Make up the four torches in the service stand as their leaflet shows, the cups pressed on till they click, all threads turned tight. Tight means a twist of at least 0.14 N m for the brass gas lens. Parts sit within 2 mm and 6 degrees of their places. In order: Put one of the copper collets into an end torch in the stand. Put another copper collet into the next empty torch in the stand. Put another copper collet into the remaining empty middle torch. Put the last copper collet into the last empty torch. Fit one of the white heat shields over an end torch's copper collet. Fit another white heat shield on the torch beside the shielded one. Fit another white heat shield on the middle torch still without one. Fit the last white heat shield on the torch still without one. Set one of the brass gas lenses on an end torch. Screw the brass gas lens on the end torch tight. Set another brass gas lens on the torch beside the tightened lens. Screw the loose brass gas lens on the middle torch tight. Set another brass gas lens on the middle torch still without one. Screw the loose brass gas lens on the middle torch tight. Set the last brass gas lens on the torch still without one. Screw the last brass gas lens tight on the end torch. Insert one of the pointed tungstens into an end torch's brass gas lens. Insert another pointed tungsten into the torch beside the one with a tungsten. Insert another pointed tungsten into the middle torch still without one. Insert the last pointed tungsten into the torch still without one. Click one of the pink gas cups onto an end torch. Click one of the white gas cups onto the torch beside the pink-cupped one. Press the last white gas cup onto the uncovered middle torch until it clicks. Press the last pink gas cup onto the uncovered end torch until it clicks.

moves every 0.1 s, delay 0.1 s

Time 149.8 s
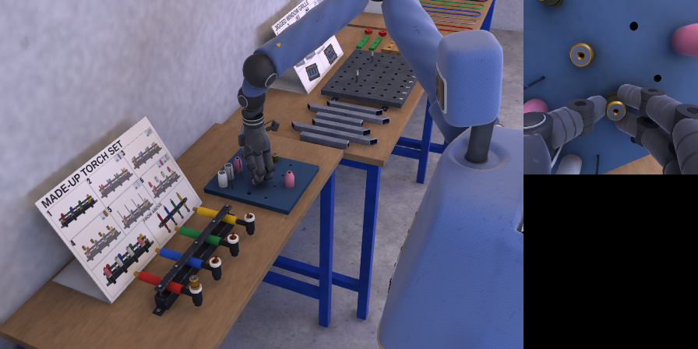C535 R484739593500600500553500415008t500485676i515516678m485516678e576612638

R499473494500497500500e505487493
R496471483500490500500e498485488
R491477466500480499500e485484482
R487484453501472499500e475484476
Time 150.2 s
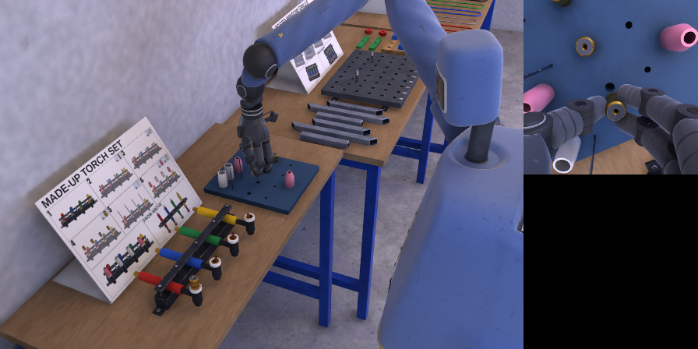C535 R483730590499600500559500419008t500485676i515516678m485515678e577606634

R486488448501469499500t500511495i500489496m500492497e472485474
R487489448500468499500e473485473
R487488448499469500500e474486473
R486489448499469500500t500511496e474487472
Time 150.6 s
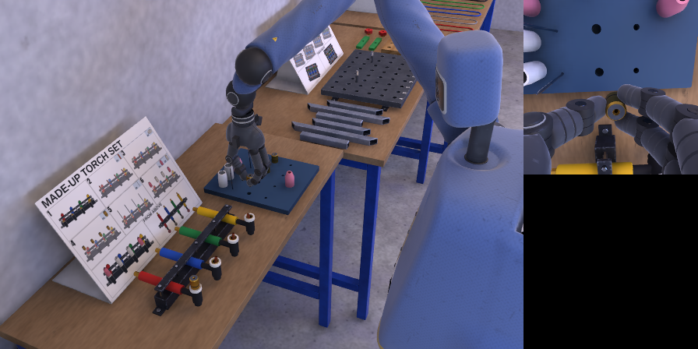C535 R478725570501600501587500452008t500486676i515516678m485515678e566598622

R486489448500468500500e473487469
R486489449500469499500e474488468
R487489448500469499500e476489467
R487490448499469499500e477489466
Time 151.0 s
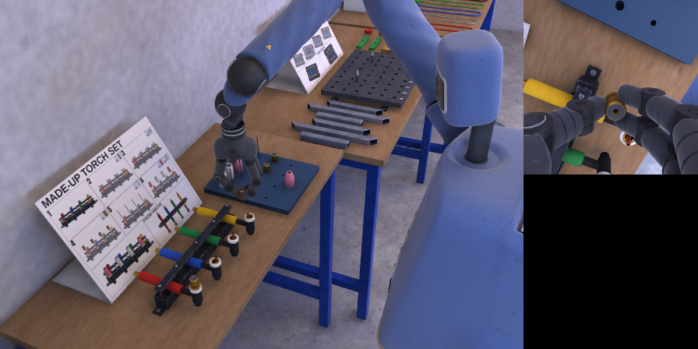C535 R473720548501600502600499496008t500485677i515516678m485515678e555592607

R486489448499468500500
R487489449499469500500
R487490448500469499500
R486489448500469499500e481489457
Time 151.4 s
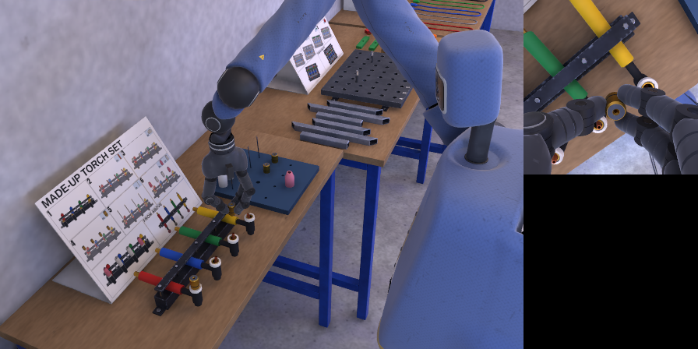C535 R468717526501600502591498542008t500485677i515516678m485515678e546586591

R487489448499469499500e484489457
R487491450499469499500
R488495453499471499500
R491502464500478500500
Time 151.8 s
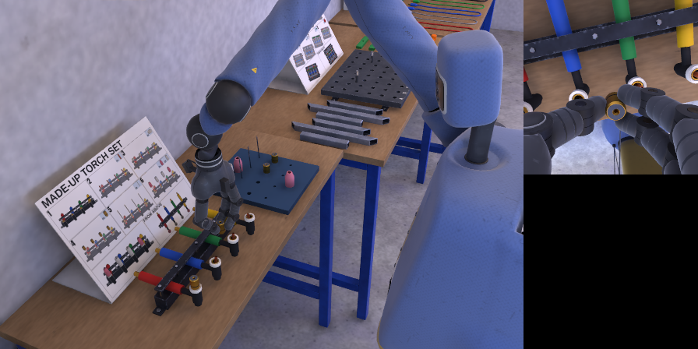C535 R462713504502600503562496578008t500485677i515516678m485515678e539581571

R495512481500489501500
R499516494
R501512500499500500500
R501506500
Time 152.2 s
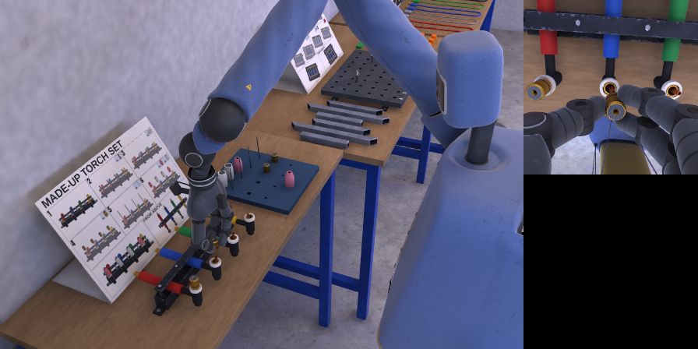C535 R460717495501600504545496589008t500485677i515516678m485515678e533583562

R501503499
hold
hold
hold
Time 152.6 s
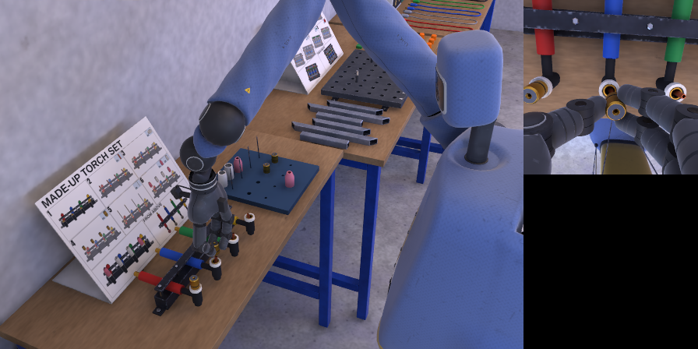C535 R460719495502600503545496589008t500485677i515516678m485515678e532584563

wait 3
R501500500
hold
R500499499
hold
R500499498
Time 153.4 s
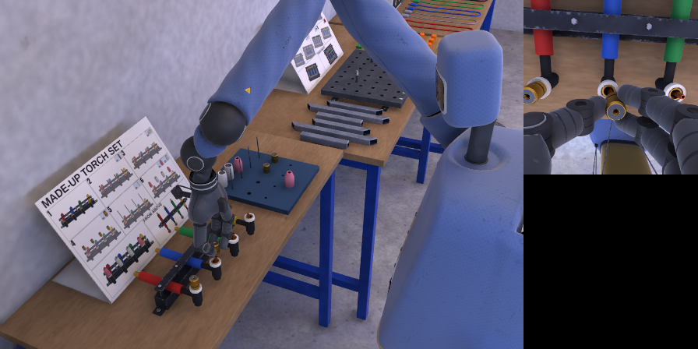C535 R460719495502600503545497589008t500486677i515516678m485515678e532584564

R500503498
R500507497501500499500
R499508497
R499506497
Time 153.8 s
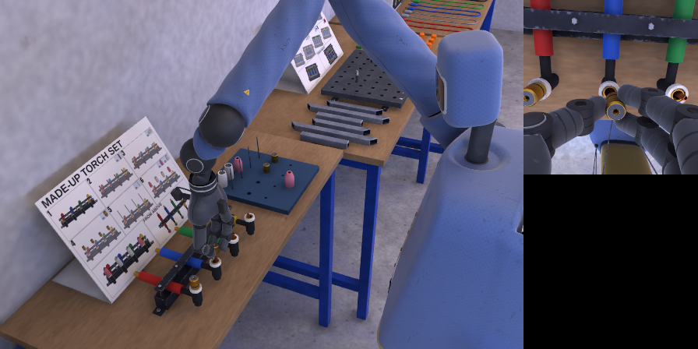C535 R460721495502600503545496589008t500486677i515516678m485515678e531585563

R499505497
R499505497
R500505498
R500504499e498502500
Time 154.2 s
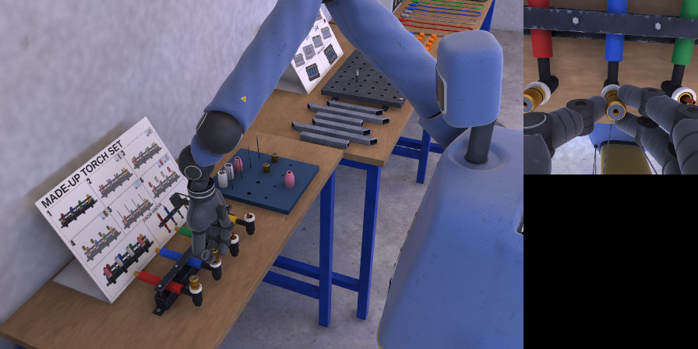C535 R459724494503600504545495589008t500486677i515516678m485515678e529586562

R501502499e499501500
Re499502501
hold
hold
R500501499500511500500i500488495m500491496
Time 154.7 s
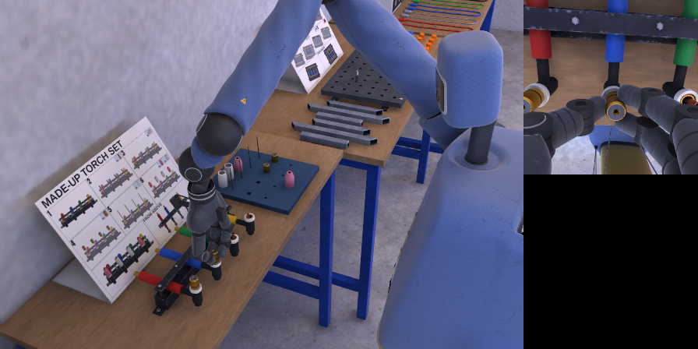C535 R459725494502600504545495589007t500486677i515516678m485515677e529587562

R500501499500524500500t500512495
R499501500500537500500e491515516
R499501501500546500500
R500501501500551500500
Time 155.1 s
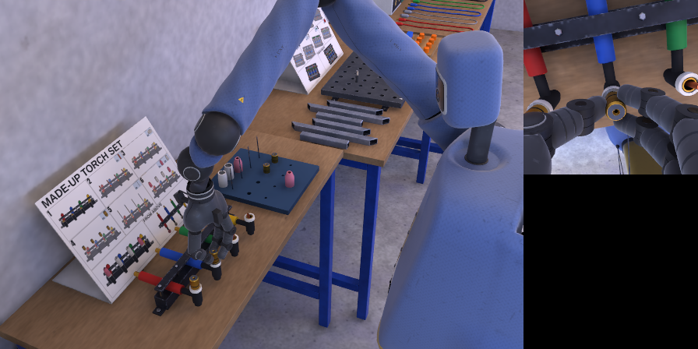C535 R459725494503600503570496571007t500486676i515516678m485514677e527590565

R500501502500553500500e490521522
R501501502500552500500
R501501501500551500500
R501501501500550500500e493521520
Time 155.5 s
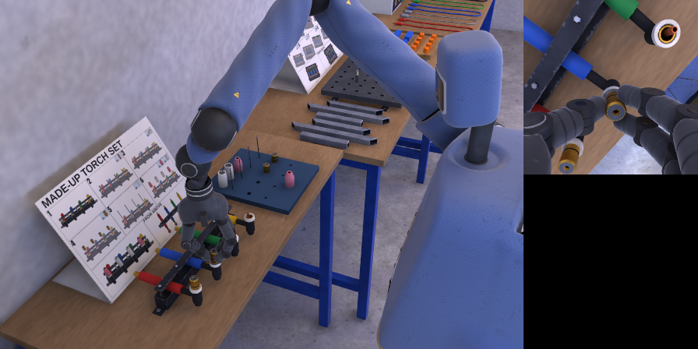C535 R458725495504600499600496504007t500485677i515515678m485514677e523598575

R502501501500550499500
R503501501500550499500
R503501501500550500500e495519517
R503501500501550500500
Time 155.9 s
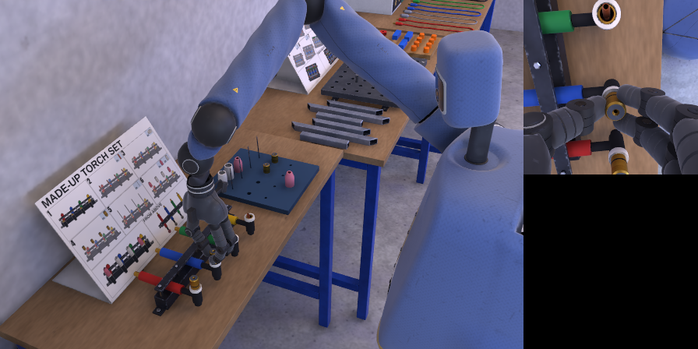C535 R459725496503600496577495436007t500485677i515515678m485514676e521606583

R504501500501550500500
R504501499500549499500e495517513
R504501499499549500500e496515511
R504501498500548500500e495515509
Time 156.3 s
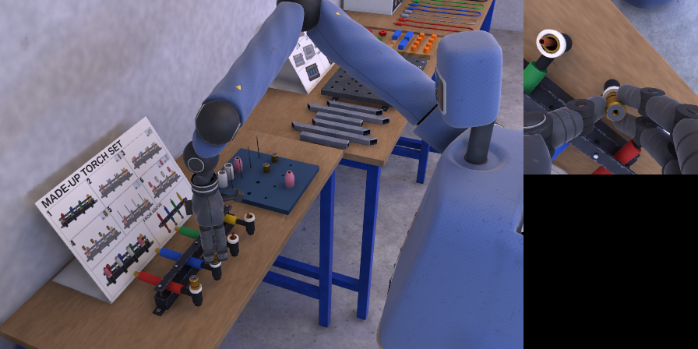C535 R459725496500600496515496401007t500485676i515515677m485514676e519612589

R504501498500548500500e494515506
R504501497500548499500e494514504
R503501497500547500500e493513503
R503501496500547500500
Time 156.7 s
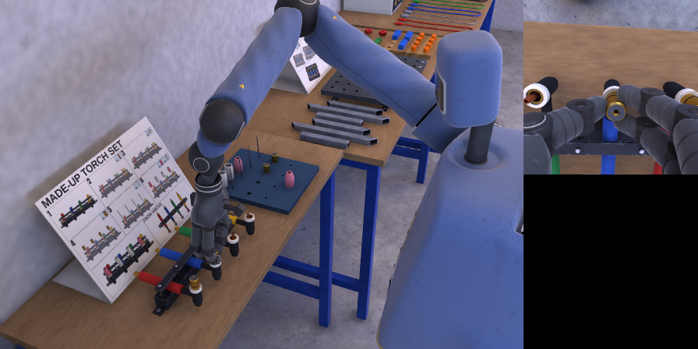C535 R460725496497600496447495415007t500486676i515515678m485514677e517617591

R503501496500548500500e493511500
R502500496500549500500e493510497
R502500496500547500500e492510496
R501501496500531500500e494508498
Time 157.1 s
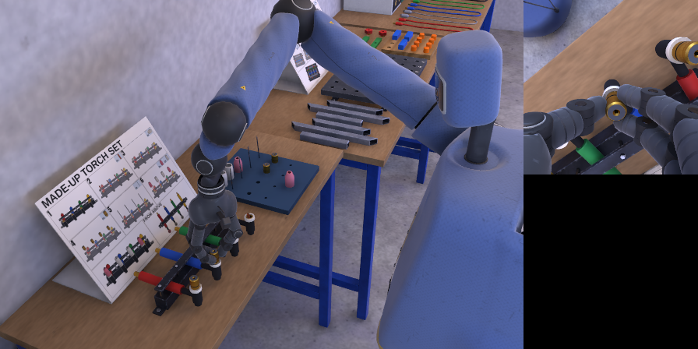C535 R461725496495600499405495469007t500486676i515516678m485514677e515621591

R501500497500512500500
R501500498
hold
Rt500510496i500490497m500494498
R501501498500502500500t500504499i500496499m500498499e500498498
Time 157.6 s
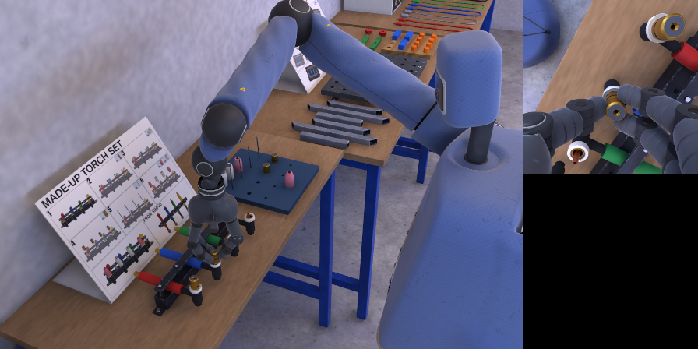C535 R461725495495600500400495496007t500486676i515516678m485514677e514623591

R501501498500501500500t500499500i500501500m500501500e503491496
R501500498500488500500t500498500i500502500m500502500e508483495
R500500499500473500500t500497500i500503500m500503500
R500500499500461499500t500496500i500504500m500504500e507490500
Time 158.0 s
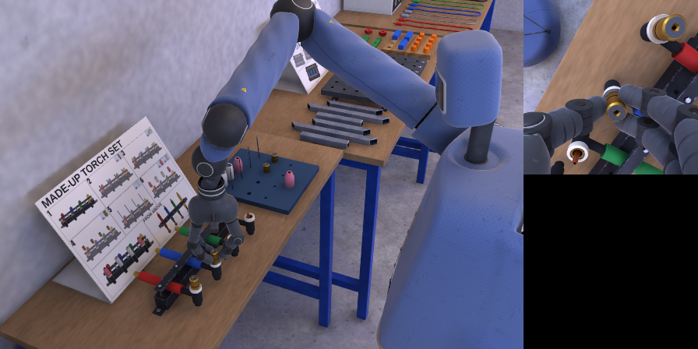C535 R461725495495600500401495491010t500484677i515518678m485516677e516618589

R500500500500455499500t500490500i500507500m500509501
R499498500500452499500t500492500i500505500m500510501
R499498500501452499500m500506501e505489496
R498498500501452500500m500501501
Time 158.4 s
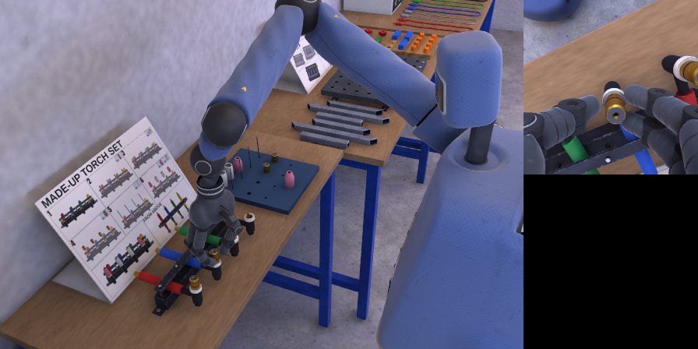C535 R461725496497600498425496434025t500476677i515523678m485524677e518614589

R499498499501452500500m500498500e505486492
R499499500501452499500m500498500
R498498499501452500500e504486489
R498499498500452500500
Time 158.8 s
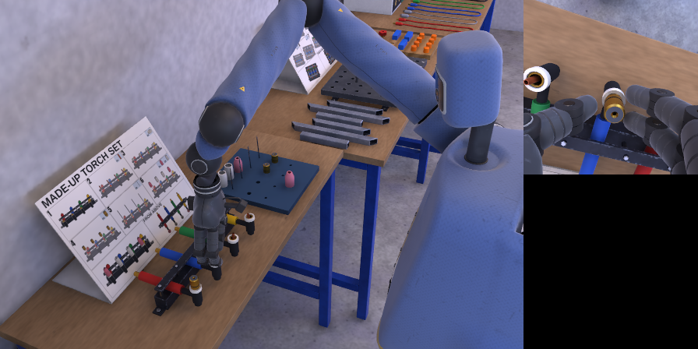C535 R460725496499600498486498401028t500474677i515524678m485525678e520608585

R498498498501453500500e501493492
R499499498501454500500
R499499498501455500500
R499498498501453501500e505486488
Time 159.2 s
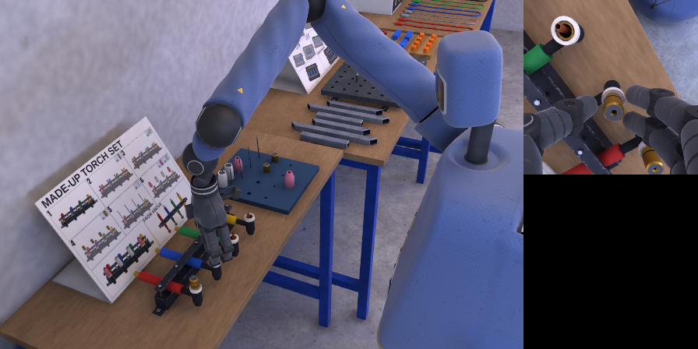C535 R459725496501600499553499415027t500474677i515524678m485524678e522603581

R499498497501451501500
R500499497500450501500e507484486
R500499497500450500500
R500499498500450500500
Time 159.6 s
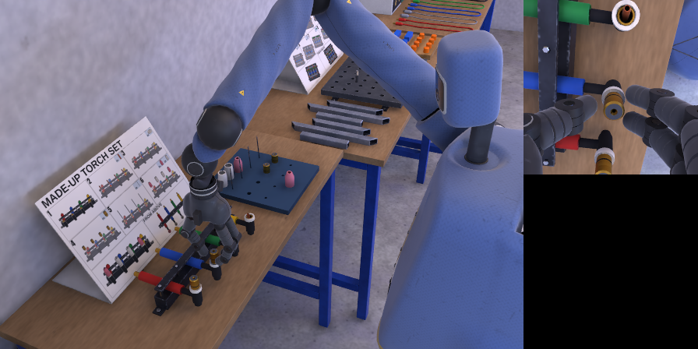C535 R459724495500600500596500471027t500474677i515524678m485524678e525597575

R500499497500450500500e507487487
R501499497500450500500
R501498497500450500500e508485485
R501498498500449500500
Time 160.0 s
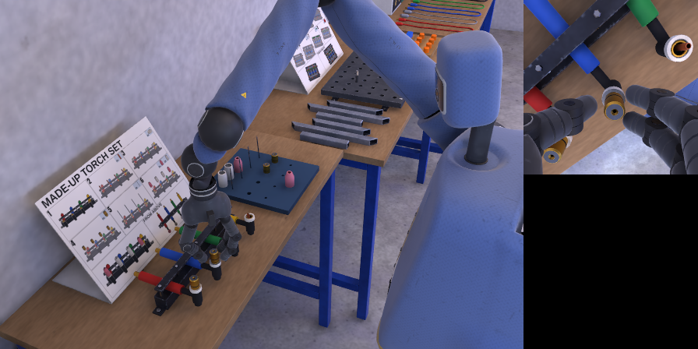C535 R459724495500600500590500544027t500474677i515524678m485524678e528590569

R501499498500448500500
R502499498499448500500e509487484
R502499498499448500500
R502499498500447500500
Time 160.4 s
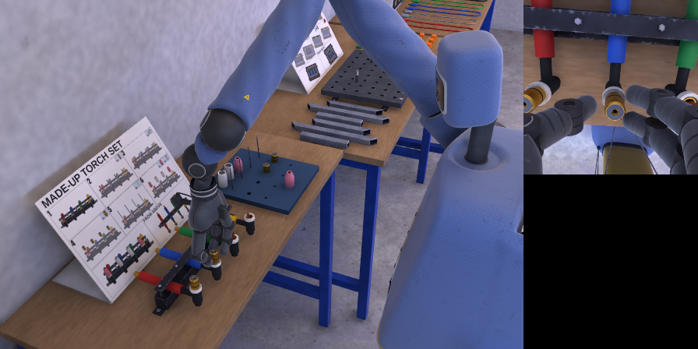C535 R459724494500600500535500594027t500474677i515524678m485524678e532583562

R502499499500447500500
R502499500500448500500t500504500i500496500m500496500e509487481
R502499500500448500500t500505500i500495500m500495500
R502499500500448500500t500505500i500495500m500495500
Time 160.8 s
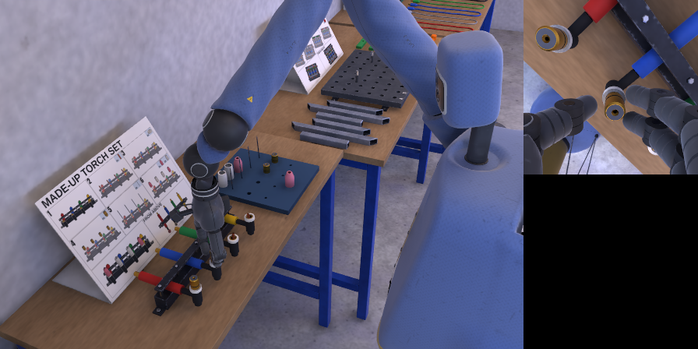C535 R460724494500600500467500595027t500475677i515524678m485524678e537577554

R501499500500452500500t500505500i500495500m500495500e508490481
R501498500500460500500t500505500i500495500m500495500
R501499499500476500500t500505500i500495500m500495500
R500499499499493500500t500505500i500495500m500499500
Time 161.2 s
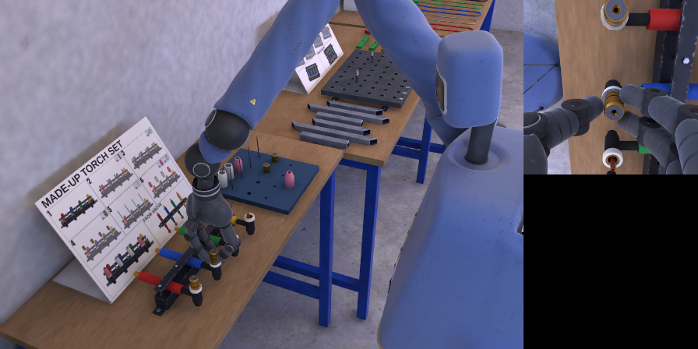C535 R461724495500600500410500543013t500482677i515518678m485518678e541572545

R500499499499501500500t500500499i500495500
R500499499500504500500t500505498i500497499m500496499
R500500498501508500500t500510496i500494497m500492497
R501499498500513500500t500511496m500492497
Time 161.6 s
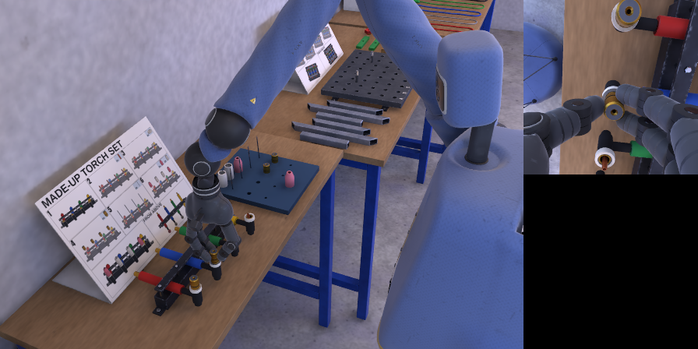C535 R461724495500600499408500538011t500482677i515515679m485517678e541572545

R500499498500528500500t500511496i500494497m500492497
R499499498500544500500t500509496e491510517
R499499498500552500500t500510496i500493497m500491497
R499499498500553500500t500512495i500492497m500490496
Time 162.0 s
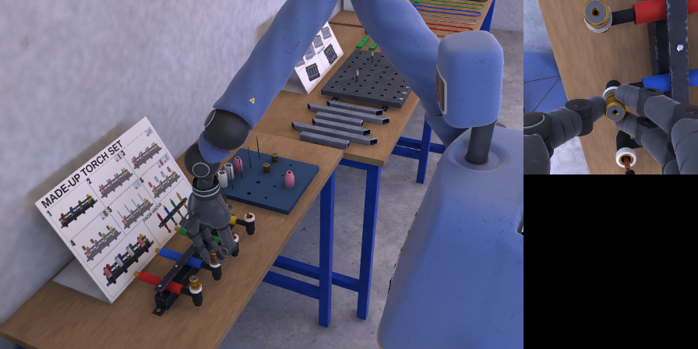C535 R460724494500600500431500572008t500484676i515514678m485516678e539575550

R499499499500552500500t500513494
R499499499501551500500m500490496e489514517
R499499499501551500500
R499499499500551500500
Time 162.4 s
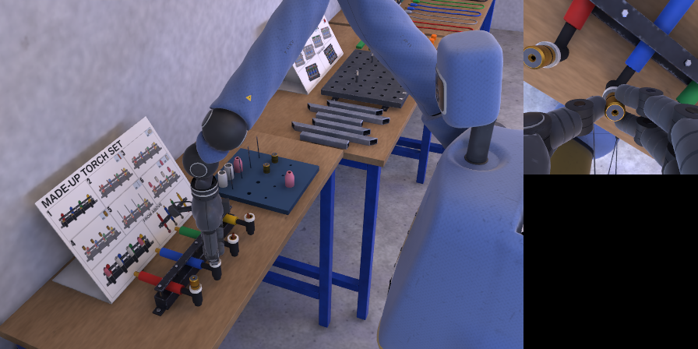C535 R460724494500600500500500600007t500485676i515514678m485515678e534581559

R500499500500551500500e490515517
R500499500500551500500
R500499500501551500500
R501499500500551500500e490517515
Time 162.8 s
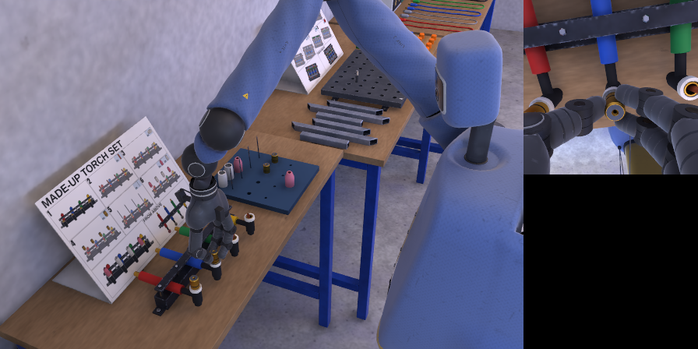C535 R459724495500600499569500572007t500485676i515514678m485515678e530587566

R501499500500550500500
R501499500500550500500
R501499500501551500500e490517513
R502499499501551500500
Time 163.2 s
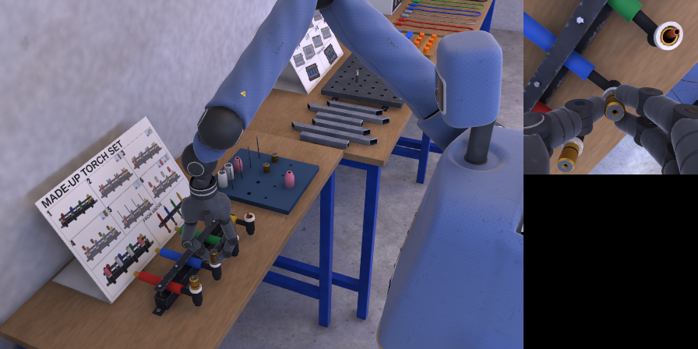C535 R459724495500600499600500506007t500485676i515514678m485515678e526594574

R502499499500550500500e491516512
R502499499500550500500
R502499499500551500500e492516511
R502499499500551500500
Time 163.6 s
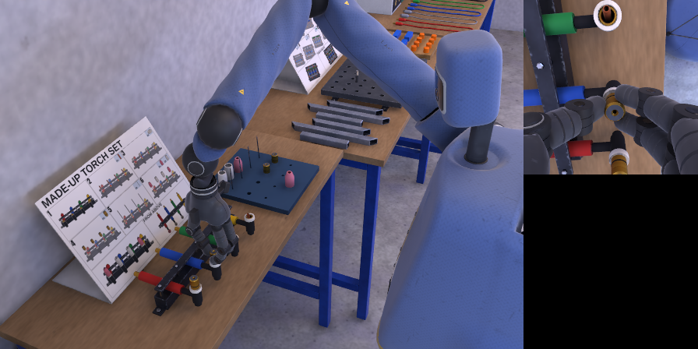C535 R459724496500600500577500436007t500484676i515513677m485515677e523601579

R502499498500550500500
R502499498500550500500e492516508
R502499498500550500500
R502499498500549500500e493515507
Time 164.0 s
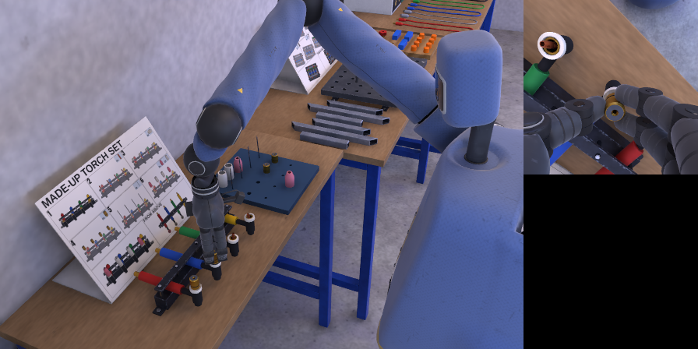C535 R460725496500600500513500401007t500485676i515513678m485515677e520607583

R502499498500549500500
R502499497500548500500e493514505
R501499497500548500500
R501499497500549500500e493514504
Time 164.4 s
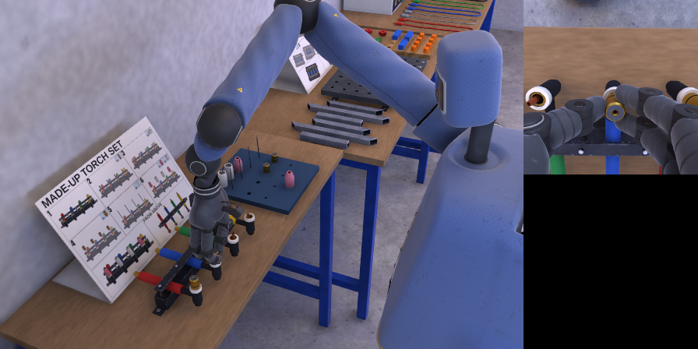C535 R460725496500600500444500417007t500485676i515513678m485515678e517613586

R501499497500549500500
R501499497500549500500e494513503
R500499497500546500500
R500499498500530500500
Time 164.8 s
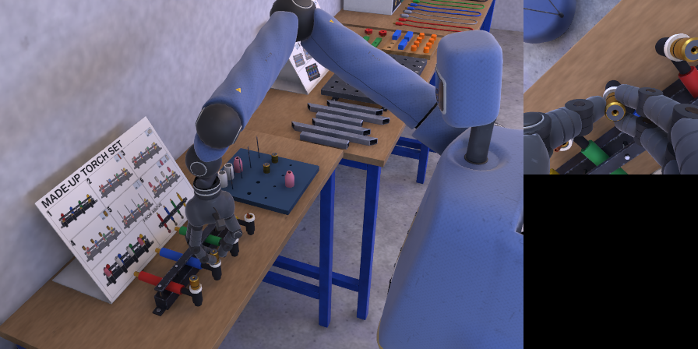C535 R461725495500600500403500475007t500485676i515513678m485515678e515619588

R500499498500512500500
hold
Rt500511495i500493497m500492497
Rt500507497i500496498m500495498
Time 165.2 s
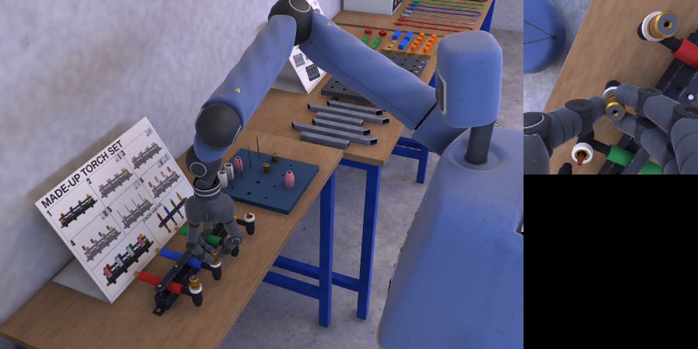C535 R461725495500600500400500503007t500485676i515513678m485515678e513621589

R500499499500501500500t500503499i500498499m500498499e501496498
Rt500499500i500501500m500501500e505488495
R501499499500488500500t500498500i500502500m500502500e508480492
R501499500500472500500t500497500i500503500m500503500
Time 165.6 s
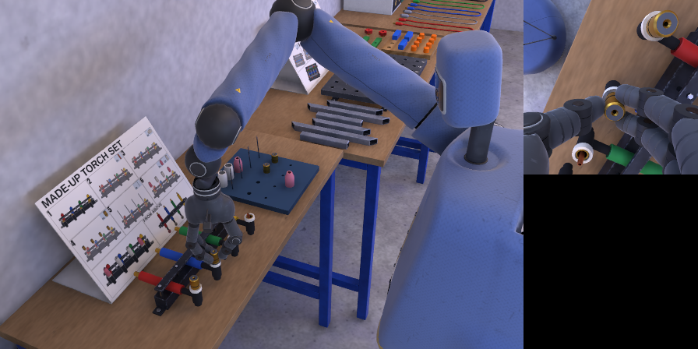C535 R461725495500600500400500502010t500483676i515514678m485516678e515618588

R500499500500461500500t500496500i500504500m500504500e506487495
R500500500500455500500t500493500i500508500m500508500
R500498500500452500500i500509500e506487494
R499499500500451500500i500506500m500504500
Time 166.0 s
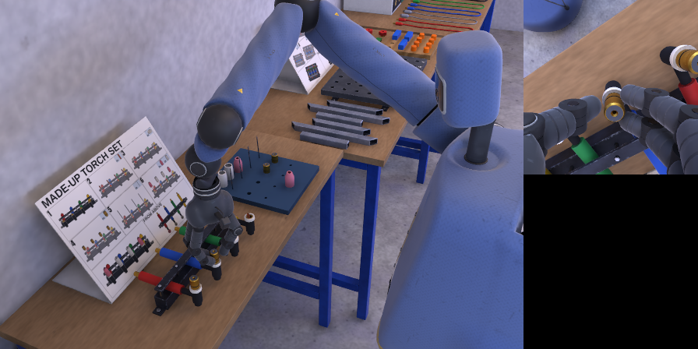C535 R461725496500600500416500445022t500477676i515521678m485522678e518611585

R499499499500451500500i500502500e506487493
R499499500500452500500
R499498500500452500500e507486492
R498499500500454500500
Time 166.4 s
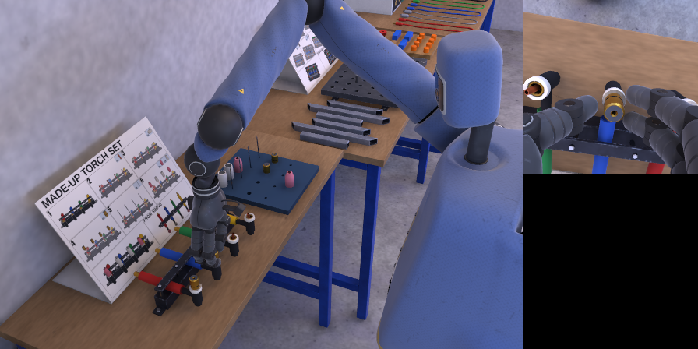C535 R460725496500600500473500404027t500475676i515525678m485524678e521605582

R499499498500456500500e501497496
R499499499500456500500
R499499499500453500500
R499499498500451500500e505486488
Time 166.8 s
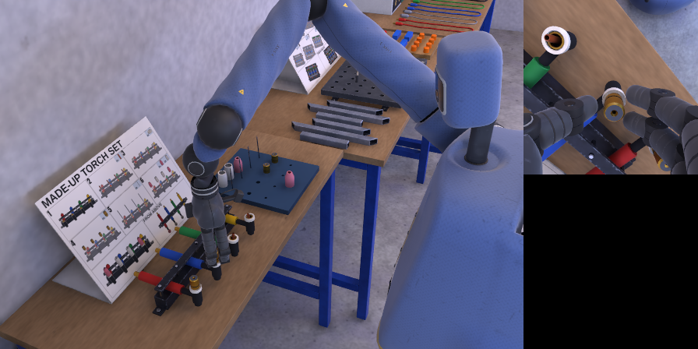C535 R460725496500600500531500405027t500475676i515525678m485524678e522602580

R499499497500449500500
R499498497500449500500
R499499497500450501500e507485486
R499499497500450501500
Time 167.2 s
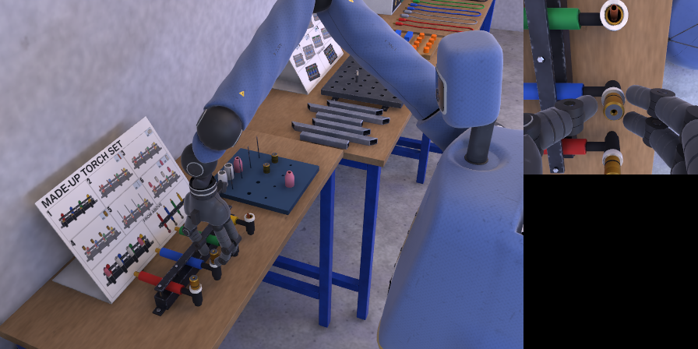C535 R459725496501600500587499451027t500475676i515525678m485524678e525596575

R500499498500449500500
R501499497500449500500e508486485
R501499497500449500500
R501498497500450500500
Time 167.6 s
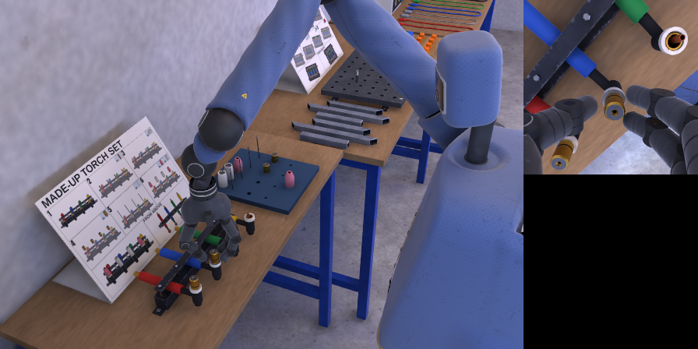C535 R459725495500600500595500533027t500475676i515525678m485524678e529589568

R501498498500450500500e508486484
R502499499500448500500
R502499498500447500500e509486482
R502499498500447500500
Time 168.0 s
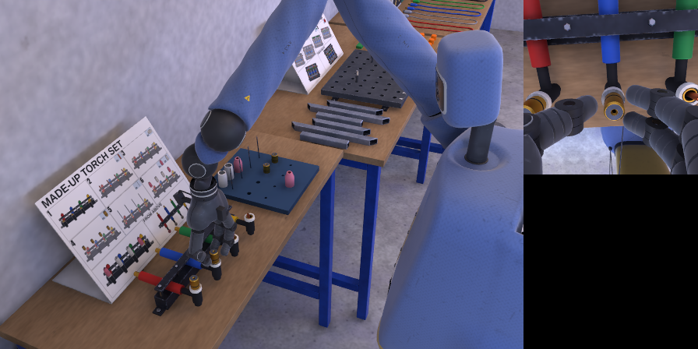C535 R459725494500600500546500589027t500475676i515525678m485524678e533582560

R502499498500447500500e509487481
R502499498499447500500
R502499499500447500500t500504500i500497500m500497500e509488479
R502499501500447500500i500496500m500496500
